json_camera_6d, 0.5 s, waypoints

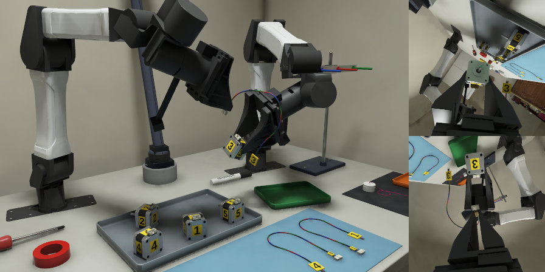R 44 -61 711, 79 24 57, -42 -47 78, 8. L 84 18 798, -86 49 -13, 42 57 -71, 42. Camera 366, -1 -97 -23
{"right": {"position": [0.044, -0.061, 0.711], "rotation": [-0.456, 0.849, 0.266, -0.418, -0.469, 0.778], "gripper": 0.008}, "left": {"position": [0.084, 0.018, 0.798], "rotation": [0.271, 0.665, 0.696, 0.423, 0.567, -0.706], "gripper": 0.042}}

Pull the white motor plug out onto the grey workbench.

{"right": {"position": [0.021, 0.039, 0.621], "rotation": [-0.746, 0.658, 0.103, -0.140, -0.306, 0.941], "gripper": 0.000}, "left": {"position": [0.219, 0.066, 0.864], "rotation": [0.592, 0.535, 0.604, 0.610, 0.193, -0.769], "gripper": 0.032}}
